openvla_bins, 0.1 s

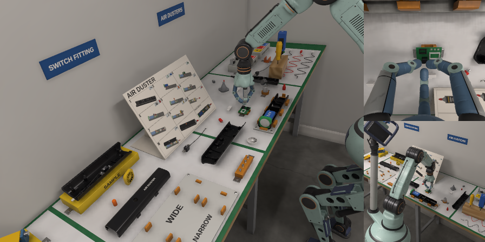R 290 -93 1242, 12 82 55, -89 34 -31, 10, tips 0 -15 144, 11 6 143, -10 6 143. Base. Camera 1498, -12 -83 -55

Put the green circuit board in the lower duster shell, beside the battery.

128 128 128 128 128 128 45 128 128 128 128 128 128 128 128 128 128 128 128
